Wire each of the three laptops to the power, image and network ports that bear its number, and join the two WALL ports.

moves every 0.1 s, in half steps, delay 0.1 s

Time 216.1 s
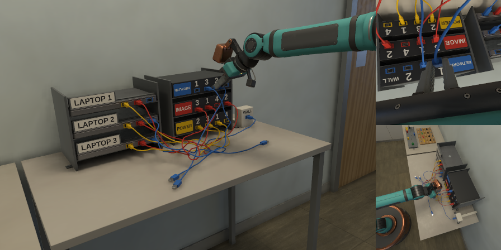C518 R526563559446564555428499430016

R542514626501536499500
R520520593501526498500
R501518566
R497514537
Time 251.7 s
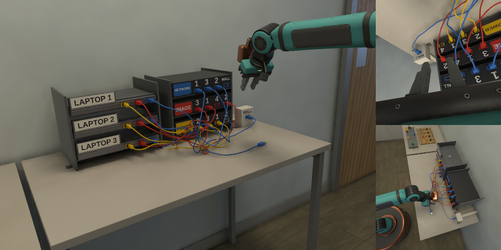C518 R556567554483580557404500473031

R643564482481532495500
R617556486482530496500
R585540490486522498500
R557528493488518499500
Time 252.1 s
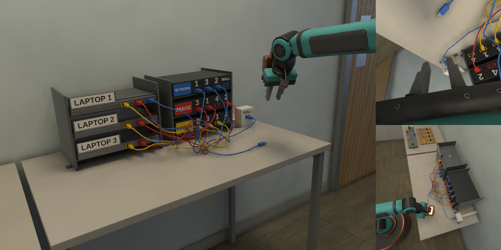C518 R578577551494586550401500490031

R530514497
R516504497
hold
hold
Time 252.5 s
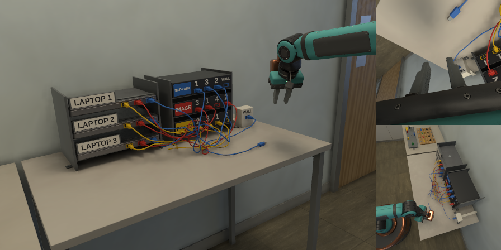C518 R583580551498588547400500496031

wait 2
R496500498502504500500
R490504498506510500500
R478514493512520499500
R468526491518530499500
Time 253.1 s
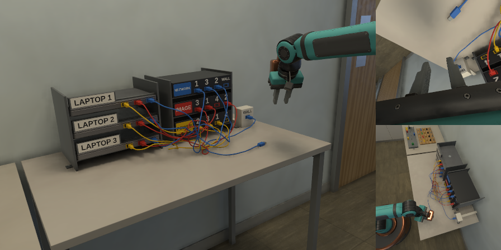C518 R583580550499588548400500497031

R452540486524540496500
R439550483528548497500
R430560481529552493500
R428568480531554493500
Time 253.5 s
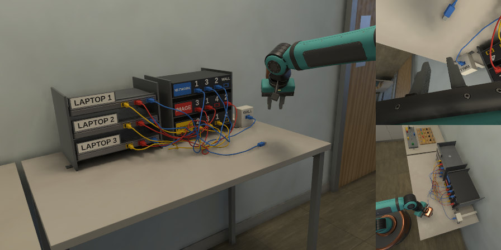C518 R576585549510582556401501517031

R434578483530552489500
R443584485528550489500
R459584491521542489500
R474580497516534492500
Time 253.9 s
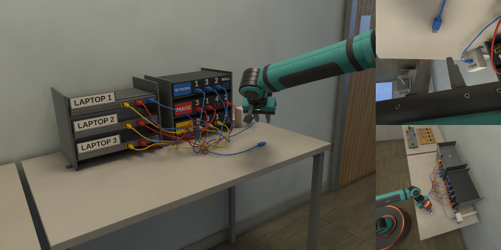C518 R565597546532571563410501544031

R491564500510522494500
R499548503
R504526502
hold
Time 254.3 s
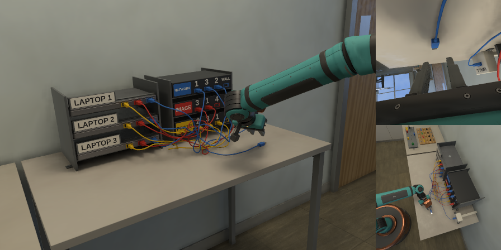C518 R562609546544564562418500558031

R503502500
hold
hold
R512514514502500499500
R521530527
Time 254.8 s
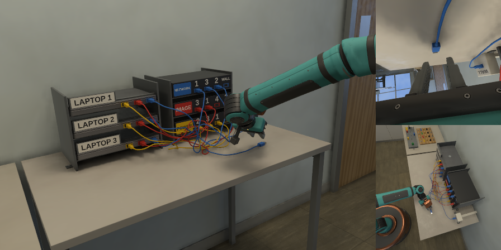C518 R562611546545564562418500558031

R525544532
R520546525
R512538514
R507530507
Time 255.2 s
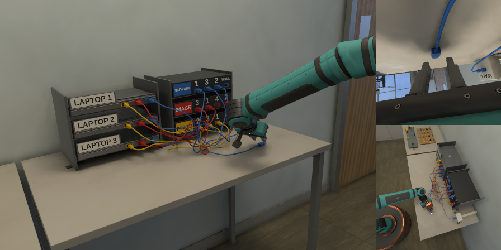C518 R565617551545564563419501558031

R504518502
R503508500501500502469
hold
hold
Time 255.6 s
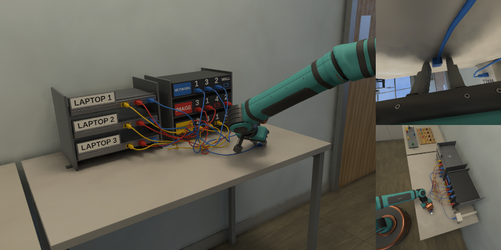C518 R566621552545564563418501558018

hold
R502496499
R502488499
R502476499
R502460499
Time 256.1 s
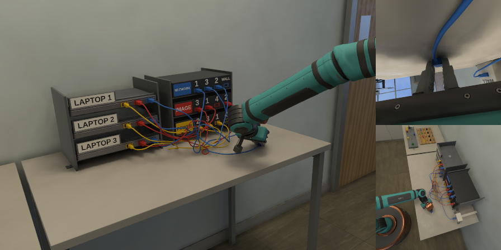C518 R566621552545564563418500558016

R502448499
R502450499
R502458499
R502472499
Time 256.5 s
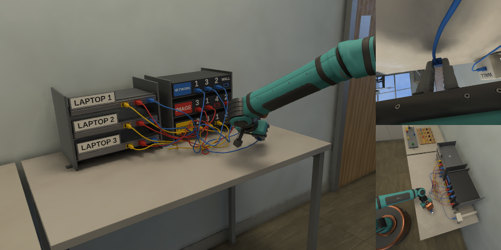C518 R566614551545564563418500558016

hold
hold
hold
hold
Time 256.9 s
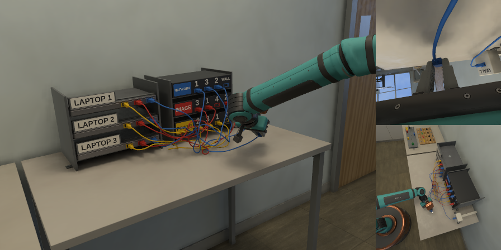C518 R566611551545564563418500558016

R503482500500498500500
R500462503500492500500
R497428510500478500500
R493402517500462500500
R488376529500444500500
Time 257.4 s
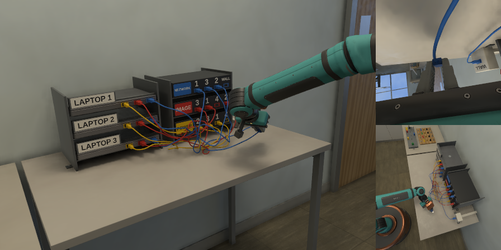C518 R565605552541564565415500553016

R483362538501434502500
R477360544503428501500
R474364550503424501500
R469374554502424499500
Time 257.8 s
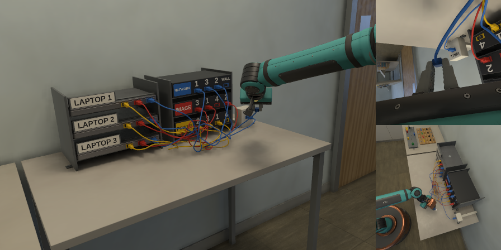C518 R562584558516564575402501521016

R467386558502426500500
R461402562502430502500
R458420568502434502500
R452446578502440502500
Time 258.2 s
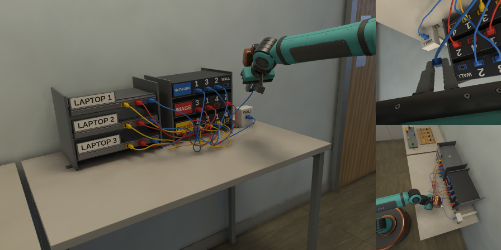C518 R556567567486564575402501481016

R446468586502444500500
R446496587502454501500
R449514581502466501500
R460524563501480503500
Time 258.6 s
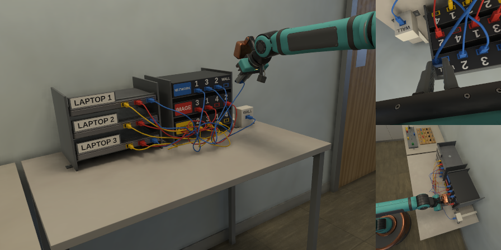C518 R548563581465564568412501453016

R470524545
R483516525
hold
hold
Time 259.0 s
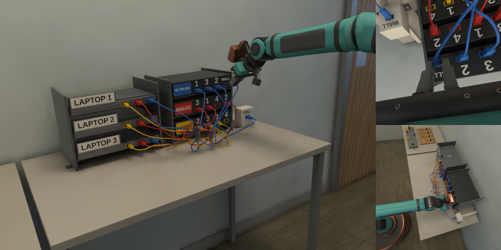C518 R543567588460564566415500448016

hold
R498504503499498497500
R495512509498498496500
R492512514
R490508515
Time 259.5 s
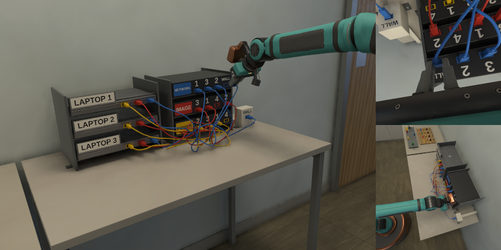C518 R543567589460564565415501447016

R490502515
R490498515
R488496519
R486496522
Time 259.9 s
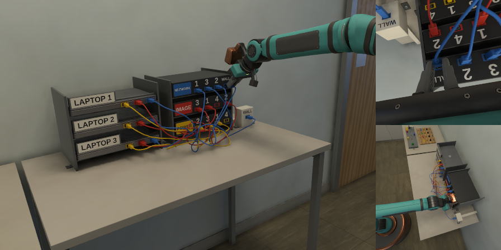C518 R541569592460565565415501447016

R483496527
R484496525
R486496522
hold
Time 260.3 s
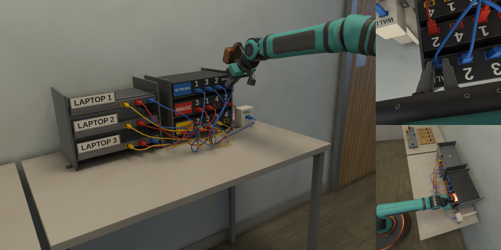C518 R539569594461566564415501447016

R495498508
R499498502
R501498498
R502498497
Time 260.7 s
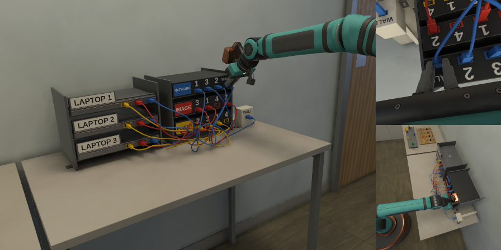C518 R539569594461567564415501447016

hold
hold
R503496499502502501512
hold
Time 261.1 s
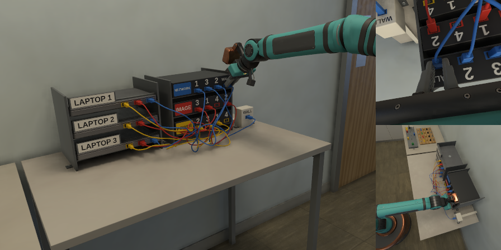C518 R539569594460565564415501447016

hold
R502498497500500500500
R501496494
R507484485
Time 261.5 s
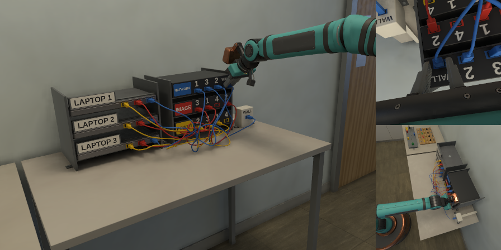C518 R539569594461565565415501448028

R513468471500500500532
R519442443
R518424414
R502414383
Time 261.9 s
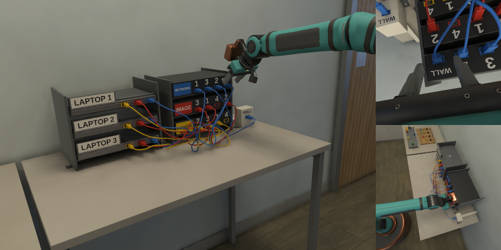C518 R541564589461565565415501448060

R485418361
R462430349
R443444345
R428458345499498502500
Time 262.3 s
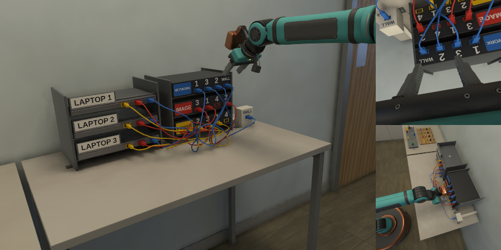C518 R538551568461565565415501448060

R418470346
R414478353
R414484362501498503500
R423488381
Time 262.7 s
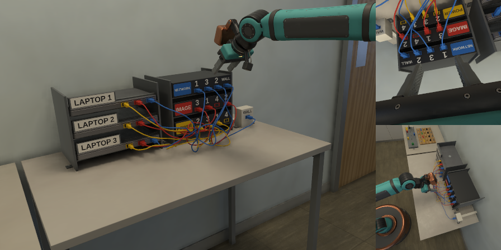C518 R525546544460565565415501447060

R434492402
R452494430
R467498451
hold
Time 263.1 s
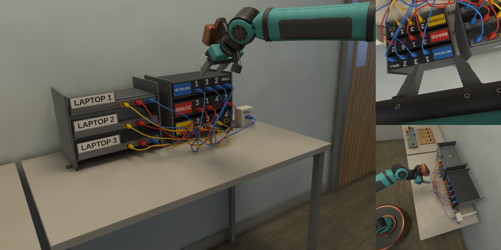C518 R515545529460564565415500447060

R492498486
hold
hold
hold
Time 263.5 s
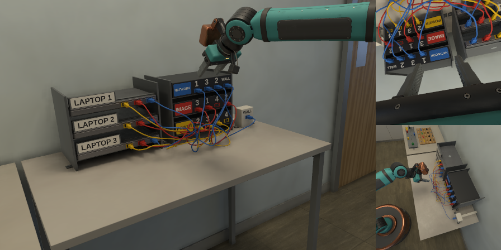C518 R513545526459564565415500447060

hold
hold
hold
hold
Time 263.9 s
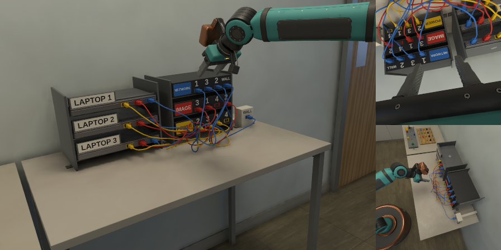C518 R513546526459564565415500447060

hold
hold
hold
hold
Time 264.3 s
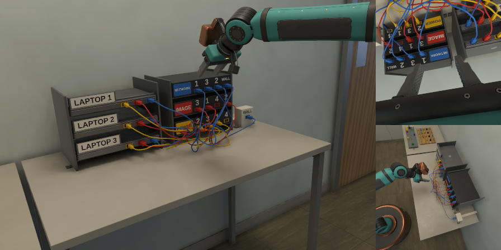C518 R513545526459564565415500447060

done
